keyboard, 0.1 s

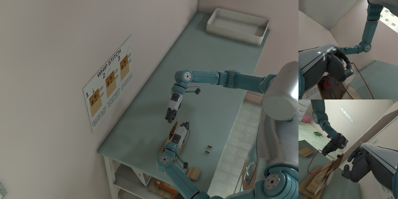R 98 1149 950, -17 93 -33, -40 -37 -84, 5, tips 18 33 107, 18 61 108, 7 44 74. L 173 1170 921, 42 49 76, -20 87 -45, 0, tips 18 -39 106, 19 -51 108, 7 -44 66. Base. Camera 1339, 0 72 69, 100 0 0

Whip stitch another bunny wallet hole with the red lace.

R> a1 f1 w1 k4 j2
